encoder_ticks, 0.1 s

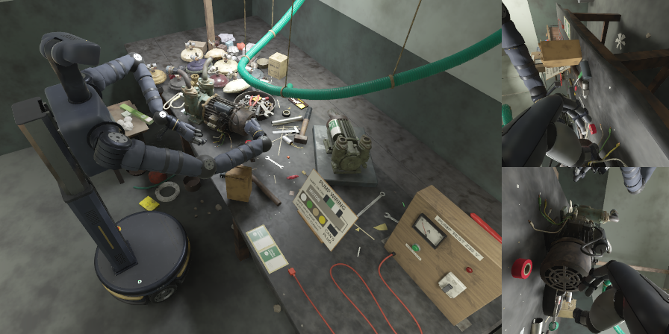R joints 57 19 -47 36 128 -61 -154, 738 -103 893, 74 50 -46, -43 87 24, 26, tips 15 26 125, 24 67 125, 6 67 126, -10 41 66, -21 39 59. L joints 82 34 -126 119 -16 -45 40, 488 34 841, 79 2 -61, -1 100 1, 34, tips 16 -22 125, 24 -71 125, 6 -72 125, -10 -40 66, -21 -39 60. Torso joints 691. Base. Camera 33 -1117 1932, 37 57 -73, 83 -55 0
2696,2264,1518,2458,3507,1355,291,26,15,26,125,24,67,125,6,67,126,-10,41,66,-21,39,59,2981,2435,612,3401,1868,1535,2498,34,16,-22,125,24,-71,125,6,-72,125,-10,-40,66,-21,-39,60,691,0,0,2048

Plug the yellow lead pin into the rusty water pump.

2697,2264,1518,2457,3507,1355,290,26,15,27,125,24,67,125,6,67,126,-10,41,66,-21,39,59,2994,2456,599,3391,1885,1630,2504,35,16,-22,125,24,-71,125,7,-71,125,-10,-40,66,-21,-39,59,691,0,0,2048
